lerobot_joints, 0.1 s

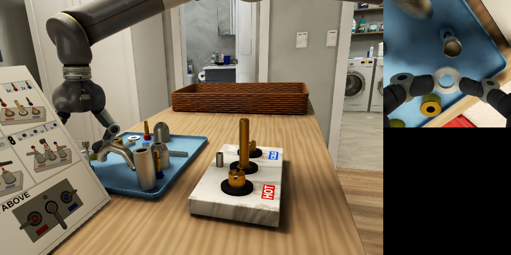R joints 6 70 36 45 -56 81 -56, 833 105 891, 4 5 -100, 62 79 6, 30, tips 0 -29 158, 30 101 174, 0 25 160, -30 102 173. Torso joints 780. Base. Camera 327 537 1117, 43 -86 -28, -90 -43 -5
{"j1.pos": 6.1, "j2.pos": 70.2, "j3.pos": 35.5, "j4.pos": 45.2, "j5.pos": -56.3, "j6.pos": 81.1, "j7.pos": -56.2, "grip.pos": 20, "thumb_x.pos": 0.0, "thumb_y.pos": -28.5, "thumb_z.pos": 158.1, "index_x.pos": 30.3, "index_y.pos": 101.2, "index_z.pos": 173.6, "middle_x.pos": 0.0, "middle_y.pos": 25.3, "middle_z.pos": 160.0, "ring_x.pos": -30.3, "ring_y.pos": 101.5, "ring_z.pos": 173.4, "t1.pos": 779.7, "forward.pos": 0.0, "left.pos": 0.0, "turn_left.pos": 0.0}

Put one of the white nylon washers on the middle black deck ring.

{"j1.pos": 8.8, "j2.pos": 66.1, "j3.pos": 35.6, "j4.pos": 49.0, "j5.pos": -55.4, "j6.pos": 81.9, "j7.pos": -56.4, "grip.pos": 10, "thumb_x.pos": 0.0, "thumb_y.pos": -25.4, "thumb_z.pos": 156.9, "index_x.pos": 30.3, "index_y.pos": 101.1, "index_z.pos": 173.7, "middle_x.pos": 0.0, "middle_y.pos": 21.1, "middle_z.pos": 157.8, "ring_x.pos": -30.3, "ring_y.pos": 101.9, "ring_z.pos": 173.2, "t1.pos": 779.9, "forward.pos": 0.1, "left.pos": 0.0, "turn_left.pos": 0.0}
